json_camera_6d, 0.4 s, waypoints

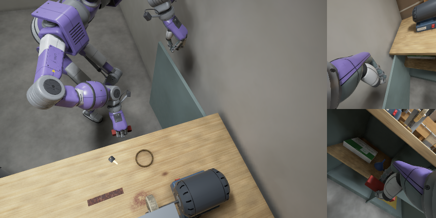R -209 110 1075, -12 52 85, 36 81 -45, 23, tips 15 25 124, 21 63 126, 4 63 125, -13 61 122. L 41 -255 893, -14 47 87, -90 -42 8, 0, tips 14 -39 124, 21 -48 125, 4 -49 124, -12 -51 122. Camera 1712, 13 -48 -87
{"right": {"position": [-0.209, 0.110, 1.075], "rotation": [0.924, -0.254, 0.285, 0.363, 0.815, -0.452], "gripper": 0.023, "thumb": [0.015, 0.025, 0.124], "index": [0.021, 0.063, 0.126], "middle": [0.004, 0.063, 0.125], "ring": [-0.013, 0.061, 0.122]}, "left": {"position": [0.041, -0.255, 0.893], "rotation": [-0.405, 0.775, -0.485, -0.904, -0.420, 0.082], "gripper": 0.000, "thumb": [0.014, -0.039, 0.124], "index": [0.021, -0.048, 0.125], "middle": [0.004, -0.049, 0.124], "ring": [-0.012, -0.051, 0.122]}}

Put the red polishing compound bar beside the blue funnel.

{"right": {"position": [-0.219, 0.147, 1.142], "rotation": [0.925, -0.253, 0.284, 0.362, 0.815, -0.452], "gripper": 0.008, "thumb": [0.013, 0.045, 0.118], "index": [0.020, 0.051, 0.121], "middle": [0.004, 0.059, 0.124], "ring": [-0.012, 0.056, 0.120]}, "left": {"position": [0.030, -0.219, 0.959], "rotation": [-0.404, 0.774, -0.487, -0.905, -0.416, 0.088], "gripper": 0.000, "thumb": [0.015, -0.043, 0.122], "index": [0.022, -0.050, 0.125], "middle": [0.004, -0.049, 0.124], "ring": [-0.012, -0.052, 0.122]}}
